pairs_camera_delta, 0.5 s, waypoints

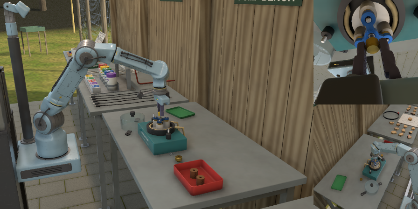R 15 32 1523, 1 95 32, 32 30 -90, 21. Base. Camera 671, -1 -95 -32

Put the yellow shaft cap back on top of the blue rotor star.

position x=+1 y=+5 z=+2 rotation rx=-0.1 ry=+0.0 rz=-0.1 grip=-8 | base forward=+0 left=+0 turn_left=+0.0
